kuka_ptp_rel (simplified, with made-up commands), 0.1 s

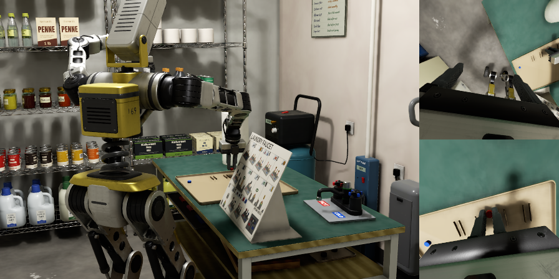R joints 77 16 -106 47 -84 57 -10, 597 -137 41, 13 11 -98, 66 -75 0, 15. L joints 127 37 -115 71 -62 98 -149, 511 264 410, 0 0 -100, 2 -100 0, 110. Torso joints 388. Base. Camera -1358 -988 581, 88 43 -19, 44 -90 -2

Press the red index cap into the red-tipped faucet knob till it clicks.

R: PTP_REL {A1 1.68, A2 4.58, A3 -0.52, A4 6.19, A5 -0.91, A6 -0.31, A7 3.87}
R: GRIP(0.1)
